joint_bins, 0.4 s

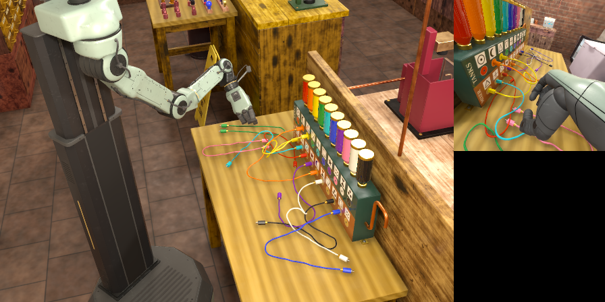R joints -95 36 59 -42 -107 139, 198 603 133, 29 30 -91, 71 -70 0, 13, tips 22 34 128, 24 79 130, 8 52 89, -13 48 79. Torso joints 717. Base. Camera 1251 -811 1331, -52 60 -61, 78 62 -6

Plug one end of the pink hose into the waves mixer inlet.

126 142 98 131 138 139 28 128 128 128 128 128 128 128 128 128 128 128 128 128 128 128 128
